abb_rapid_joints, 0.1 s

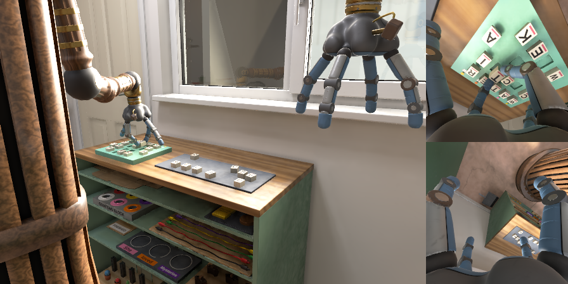R joints 87 87 -121 132 66 -70 -40, 415 -417 320, 0 0 -100, 0 100 0, 195, tips 0 -110 179, 109 0 179, 0 109 179, -109 0 179. L joints 4 5 39 89 1 -88 -32, 486 553 64, 10 2 -99, -98 -17 -11, 29, tips 0 24 178, 136 0 165, 0 -24 179, -141 0 162. Torso joints 622. Base. Camera -180 -648 419, 66 70 -26, 73 -69 -1
T_ROB_R: MoveAbsJ [87.0,86.7,-121.0,131.7,65.8,-69.7,-40.0], vmax, fine, tool0;
T_ROB_R: g_MoveTo 195.4;
T_ROB_R: Set_thumb [0.0,-109.6,178.9];
T_ROB_R: Set_index [109.4,0.0,179.0];
T_ROB_R: Set_middle [0.0,109.4,179.0];
T_ROB_R: Set_ring [-109.4,0.0,179.0];
T_ROB_L: MoveAbsJ [3.8,4.6,38.7,89.3,0.6,-87.7,-32.3], vmax, fine, tool0;
T_ROB_L: g_MoveTo 28.9;
T_ROB_L: Set_thumb [0.0,24.4,178.3];
T_ROB_L: Set_index [136.0,0.0,164.9];
T_ROB_L: Set_middle [-0.1,-24.1,178.8];
T_ROB_L: Set_ring [-140.9,0.0,162.2];
Set_torso [621.7];
Set_base [0.0,0.0,0.0];

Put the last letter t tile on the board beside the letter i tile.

T_ROB_L: MoveAbsJ [3.7,4.6,38.6,88.5,0.5,-86.8,-31.8], vmax, fine, tool0;
T_ROB_L: g_MoveTo 14.3;
T_ROB_L: Set_thumb [0.0,22.3,177.3];
T_ROB_L: Set_middle [0.0,-20.6,176.8];
T_ROB_L: Set_ring [-141.1,0.0,162.1];
Set_base [-0.1,0.0,0.0];
